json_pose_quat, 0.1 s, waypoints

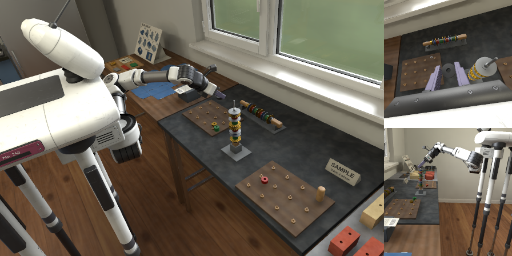R 724 103 285, 70 8 -71, 11 -99 0, 32. Base. Camera 167 -838 902, 31 75 -58, 88 -47 -13
{"arm": {"position": [0.724, 0.103, 0.285], "rotation": [0.021, -0.923, -0.049, -0.382], "gripper": 0.032}, "base": [0.000, 0.000, 0.000]}

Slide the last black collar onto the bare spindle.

{"arm": {"position": [0.726, 0.023, 0.325], "rotation": [0.011, -0.924, -0.025, -0.382], "gripper": 0.028}}
